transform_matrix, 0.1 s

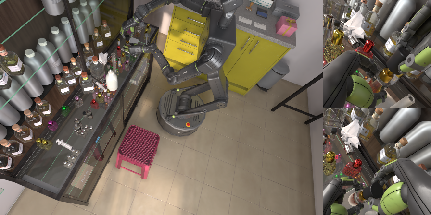R 619 -55 130, 0 2 -100, 94 35 1, 24, tips 15 27 124, 23 67 125, 6 66 125, -10 43 56, -22 42 51. L 618 -52 47, 70 -58 -42, -64 -77 1, 27, tips 15 -25 124, 23 -66 126, 6 -69 125, -10 -43 56, -22 -42 50. Base. Camera 314 1059 1142, -5 -50 -86, -97 -18 16
right matrix: -0.353 0.936 -0.001 0.619 0.935 0.353 0.024 -0.055 0.023 0.008 -1.000 0.130; gripper: 0.024; thumb: 0.015 0.027 0.124; index: 0.023 0.067 0.125; middle: 0.006 0.066 0.125; ring: -0.010 0.043 0.056; little: -0.022 0.042 0.051
left matrix: 0.329 -0.639 0.696 0.618 -0.265 -0.769 -0.581 -0.052 0.906 0.006 -0.423 0.047; gripper: 0.027; thumb: 0.015 -0.025 0.124; index: 0.023 -0.066 0.126; middle: 0.006 -0.069 0.125; ring: -0.010 -0.043 0.056; little: -0.022 -0.042 0.050
base: 0.000 0.000 0.000

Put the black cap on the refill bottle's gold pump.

right matrix: -0.353 0.936 0.000 0.618 0.935 0.353 0.033 -0.055 0.031 0.012 -0.999 0.124; gripper: 0.010; thumb: 0.016 0.048 0.117; index: 0.022 0.056 0.122; middle: 0.006 0.056 0.121; ring: -0.010 0.042 0.056; little: -0.021 0.041 0.051
left matrix: 0.330 -0.639 0.695 0.618 -0.265 -0.770 -0.581 -0.052 0.906 0.007 -0.423 0.046; gripper: 0.013; thumb: 0.017 -0.054 0.114; index: 0.021 -0.051 0.121; middle: 0.005 -0.053 0.119; ring: -0.010 -0.042 0.056
